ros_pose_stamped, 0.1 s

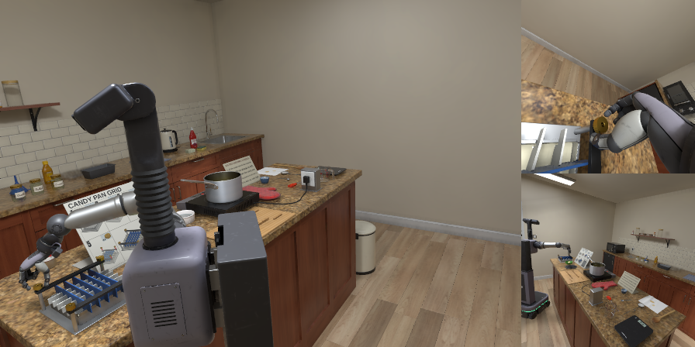R 526 -385 94, 0 -1 -100, 98 22 0, 22, tips 13 15 104, 13 63 105, 5 36 62, -8 33 55. Base. Camera -100 666 657, -8 -96 -26, -99 11 -8
pose: {position: {x: 0.5260, y: -0.3846, z: 0.0944}, orientation: {x: 0.626, y: 0.779, z: -0.004, w: 0.005}}
gripper: {position: 0.0220}
thumb: {thumb_x: 0.0128, thumb_y: 0.0150, thumb_z: 0.1043}
index: {index_x: 0.0129, index_y: 0.0628, index_z: 0.1050}
middle: {middle_x: 0.0051, middle_y: 0.0362, middle_z: 0.0620}
ring: {ring_x: -0.0081, ring_y: 0.0334, ring_z: 0.0554}
base: {forward: 0.0000, left: 0.0000, turn_left: 0.000}

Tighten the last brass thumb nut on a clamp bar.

pose: {position: {x: 0.5260, y: -0.3852, z: 0.0954}, orientation: {x: 0.435, y: 0.901, z: -0.003, w: 0.005}}
gripper: {position: 0.0218}
thumb: {thumb_x: 0.0132, thumb_y: 0.0152, thumb_z: 0.1043}
index: {index_x: 0.0129, index_y: 0.0619, index_z: 0.1049}
middle: {middle_x: 0.0050, middle_y: 0.0362, middle_z: 0.0613}
ring: {ring_x: -0.0081, ring_y: 0.0334, ring_z: 0.0551}
base: {forward: -0.0002, left: -0.0001, turn_left: 0.000}
